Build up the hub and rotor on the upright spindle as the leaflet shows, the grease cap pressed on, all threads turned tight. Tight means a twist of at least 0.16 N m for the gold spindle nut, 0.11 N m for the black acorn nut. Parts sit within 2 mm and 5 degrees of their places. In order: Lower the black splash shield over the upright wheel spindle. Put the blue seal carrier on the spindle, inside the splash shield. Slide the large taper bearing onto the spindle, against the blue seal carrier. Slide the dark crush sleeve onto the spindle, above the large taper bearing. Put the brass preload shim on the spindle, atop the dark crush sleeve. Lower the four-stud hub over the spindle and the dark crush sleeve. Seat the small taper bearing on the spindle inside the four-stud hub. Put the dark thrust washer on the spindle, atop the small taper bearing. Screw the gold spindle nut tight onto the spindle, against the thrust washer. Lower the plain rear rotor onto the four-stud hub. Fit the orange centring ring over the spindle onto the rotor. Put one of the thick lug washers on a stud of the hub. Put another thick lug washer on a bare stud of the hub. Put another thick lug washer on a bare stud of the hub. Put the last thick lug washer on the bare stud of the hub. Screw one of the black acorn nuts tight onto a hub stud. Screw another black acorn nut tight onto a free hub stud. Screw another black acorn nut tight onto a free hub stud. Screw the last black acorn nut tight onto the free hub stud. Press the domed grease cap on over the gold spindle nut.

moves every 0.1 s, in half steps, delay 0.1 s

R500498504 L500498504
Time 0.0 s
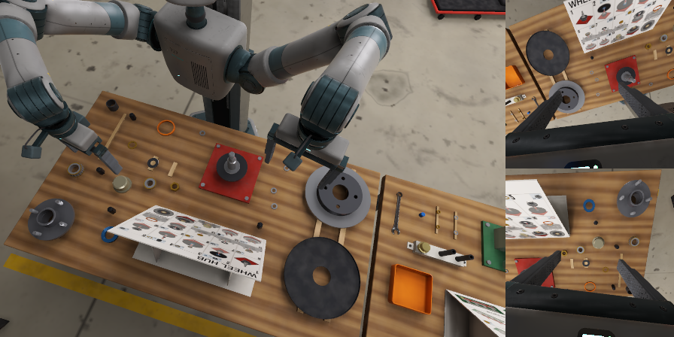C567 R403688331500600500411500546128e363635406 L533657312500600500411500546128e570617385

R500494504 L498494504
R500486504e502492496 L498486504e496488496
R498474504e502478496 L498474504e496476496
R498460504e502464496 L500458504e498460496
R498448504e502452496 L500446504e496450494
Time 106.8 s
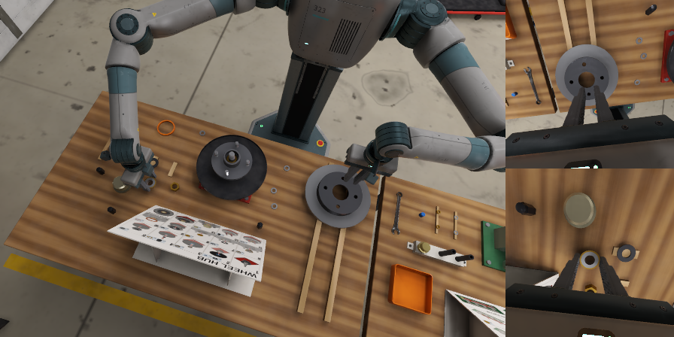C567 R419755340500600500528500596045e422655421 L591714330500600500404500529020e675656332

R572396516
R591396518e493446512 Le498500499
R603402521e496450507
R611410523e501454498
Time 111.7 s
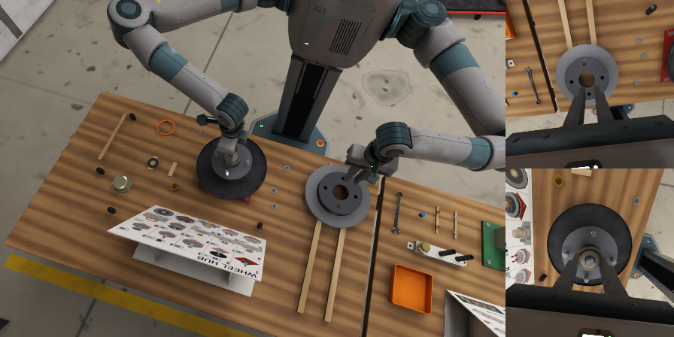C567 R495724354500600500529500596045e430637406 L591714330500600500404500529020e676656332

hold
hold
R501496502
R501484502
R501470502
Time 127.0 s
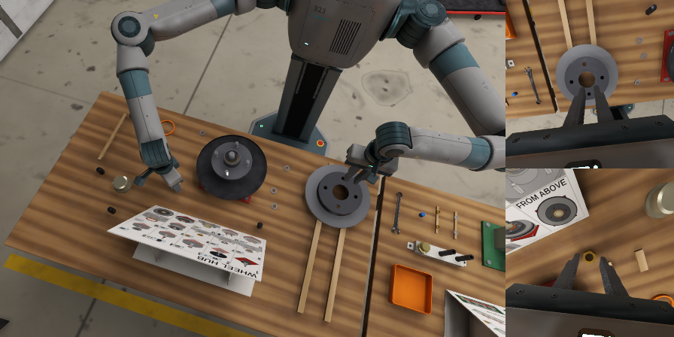C567 R441755338500600500435500576046e424656416 L591714330500600500404500529020e676656332

R502530501
R502518501
hold
hold
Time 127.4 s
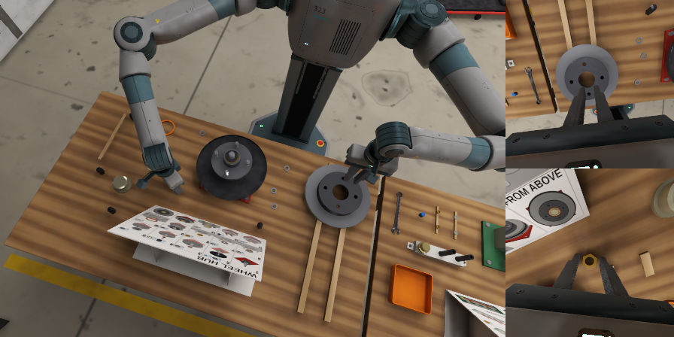C567 R442761338500600500435500576046e425659415 L591714330500600500404500529020e676656332

hold
hold
R501498502500500500460
R501498502500500500460
R501498502500500500466
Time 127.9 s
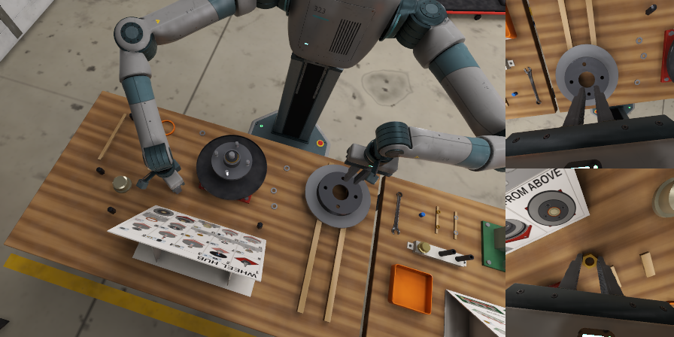C567 R442761338500600500435500576029e425659415 L591714330500600500404500529020e676656332

hold
R502492501
R505468503500498500500
R510436505500494500500e494464506
R524402509500472500500e492446507
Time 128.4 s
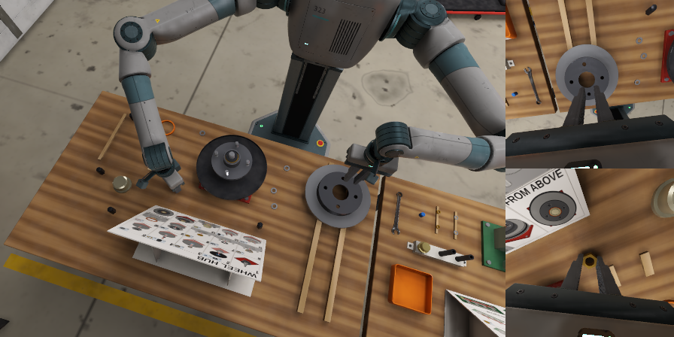C567 R442759338500600500434500575029e425659415 L591714330500600500404500529020e676656332

R540378515500448500500
R563370521500428500500
R577374527501418502500
R593384530502416501500
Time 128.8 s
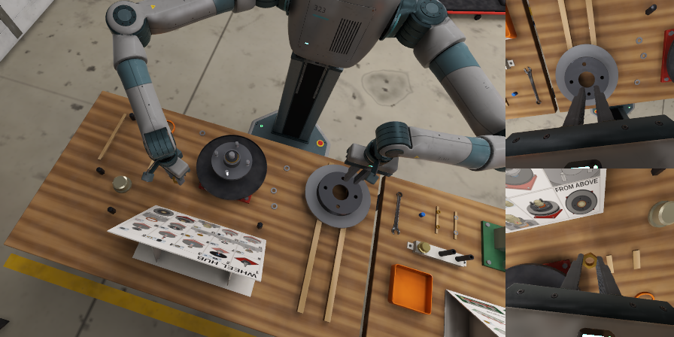C567 R450739340500600499414500550029e423648418 L591714330500600500404500529020e676655332

R605392535502414501500
R616402538502414499500
R623410540502414499500e517454474
R627420541502414499500e520458469
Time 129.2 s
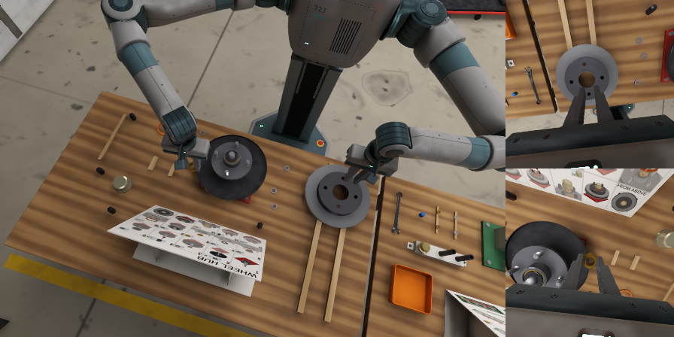C567 R466723345499600500400499507029e423640417 L591714330500600500404500529020e676655332

R630428542502414499500e526458461
R627442541502414499500e528470456
R619460539502414499500e532474453
R593490532502420499500
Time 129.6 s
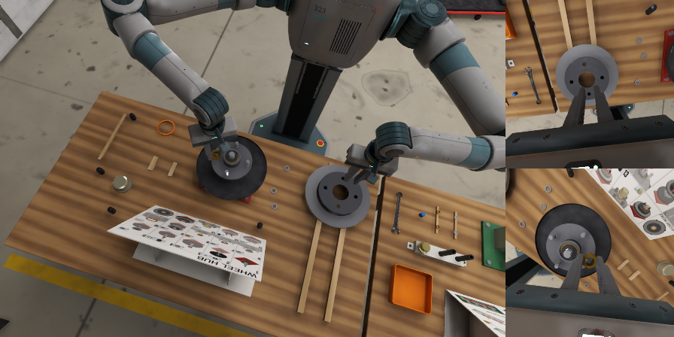C567 R484714350499600500406499466029e426635413 L591714330500600500404500529020e676656332

R566514524502430499500
R538522514499452498500
R519516509
R507506504
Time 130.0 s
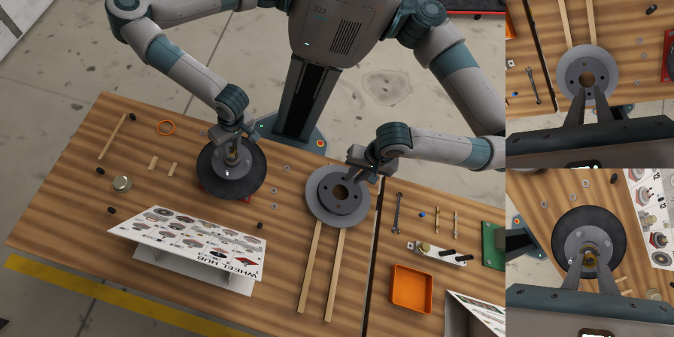C567 R494716353499600500424500435029e430635407 L591714330500600500404500529020e676656332

hold
hold
hold
R501506502
R499512502501502502500
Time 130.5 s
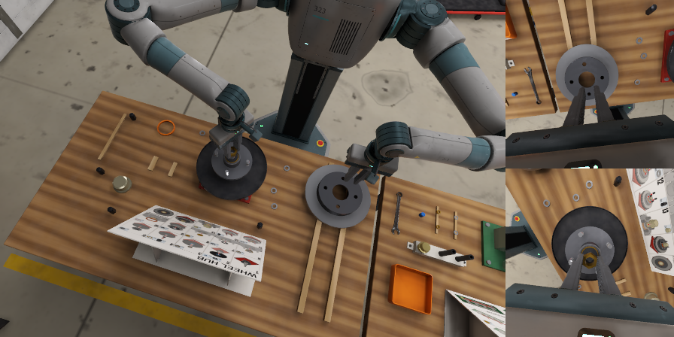C567 R495716354500600499425500434029e430636407 L591714330500600500404500529020e676656332

R499516502
R499516502
R501518504
R501518504
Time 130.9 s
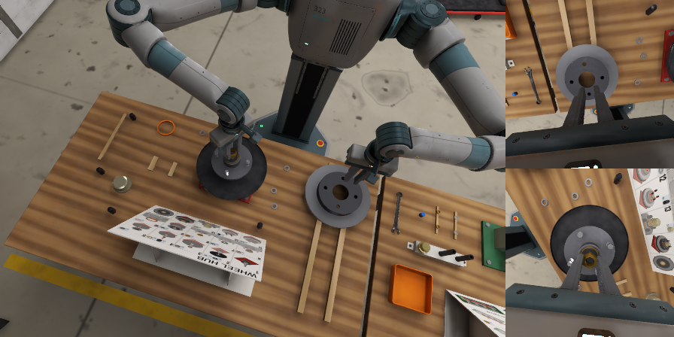C567 R494719354499600500425499434029e430637407 L591714330500600500404500529020e676656332

R501520502
R501518502
hold
R501506502
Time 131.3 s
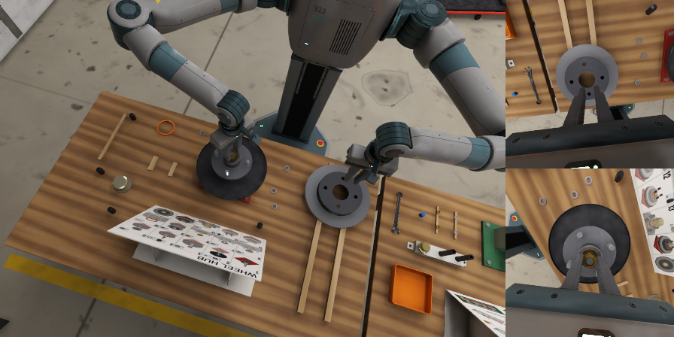C567 R494722354499600500425499434029e430639406 L591714330500600500404500529020e676656332

R501502504500500500500
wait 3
R501502502500508500500
R501500504500546500500
R501500504500590500500e505498494
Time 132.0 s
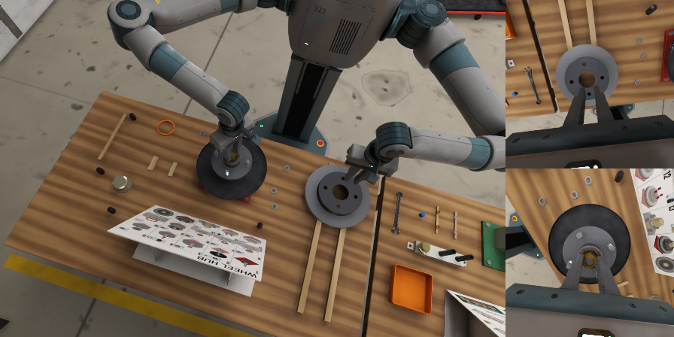C567 R494722354499600500423499436029e430639406 L591714330500600500404500529020e676656332

R501500504500626500500
R501500504500644500500
R501500504500650500500e501500498
R501500504500652500500
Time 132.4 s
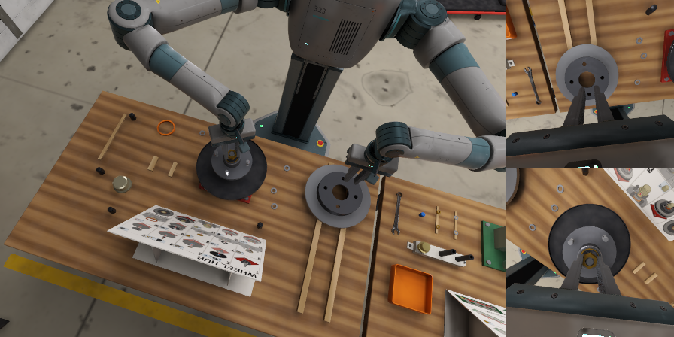C567 R495722354499600500401499484029e430639406 L591714330500600500404500529020e676656332

R501500504500654500500
R501500504500654500500e501502498
R501500504499654498500
R501500504499652498500
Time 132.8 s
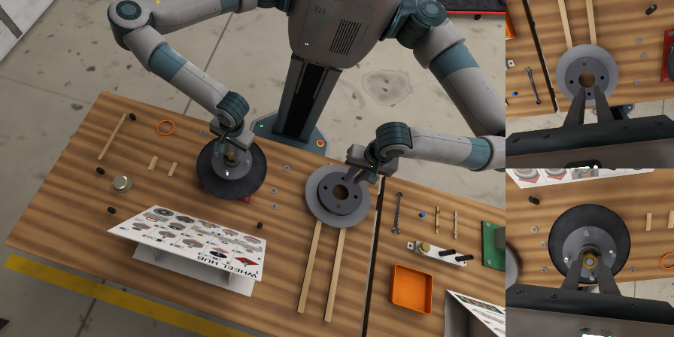C567 R495722354500600501428499569029e430639406 L591714330500600500404500529020e676656332

R501500504500652500500e498502501
R501500504500652500500
R501500504500654500500e500496500
R501500504500654500500
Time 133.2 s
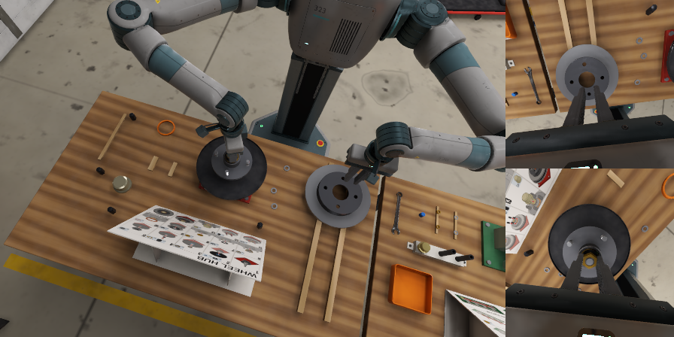C567 R495722354500600501491499600029e430639406 L591714330500600500404500529020e676655332

R501500504500654500500
R501500504500652500500
R501500504500652500500e498502501
R501500504500652500500
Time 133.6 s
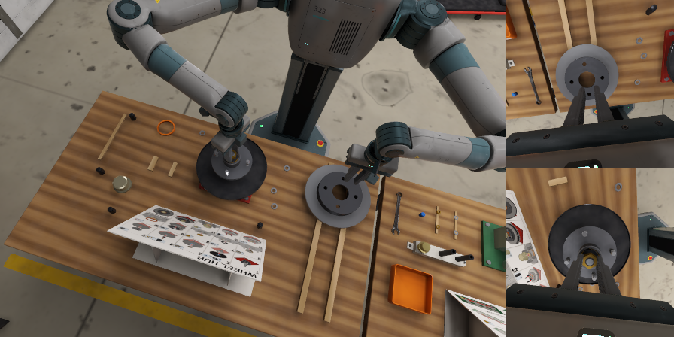C567 R495722353501600500574499567029e430639407 L591714330500600500404500529020e676656332

R501500504500652500500
R501500504500654500500e503496497
R501500504500654500500
R501500504500654500500
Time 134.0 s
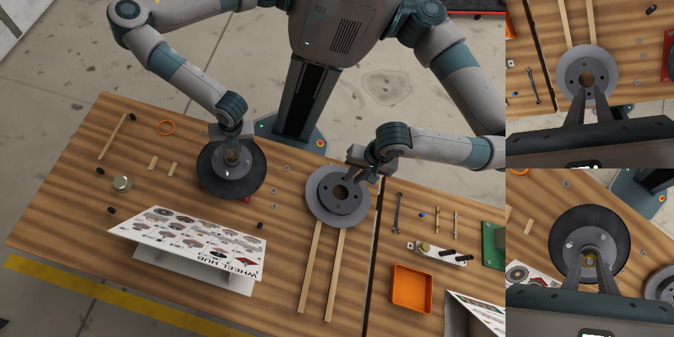C567 R495722353501600499600499491029e430638407 L591714330500600500404500529020e676656332

R501500504500652500500
R501500504500652500500e503502495
R501500504500652500500
R501500504500654500500
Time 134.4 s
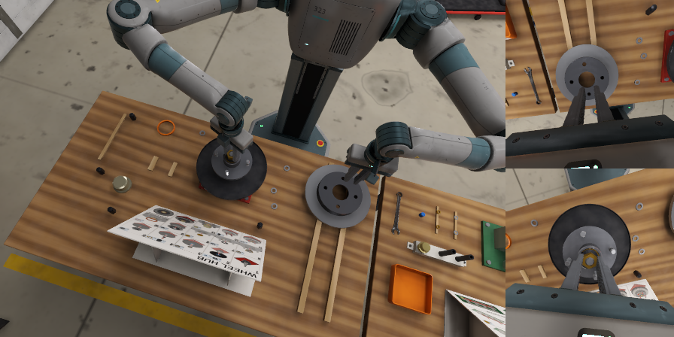C567 R494722353500600499561499421029e430638407 L591713330500600500404500529020e676656332

R501500504500654500500e503502495
R501500504500646500500
R501500504500608500500
hold
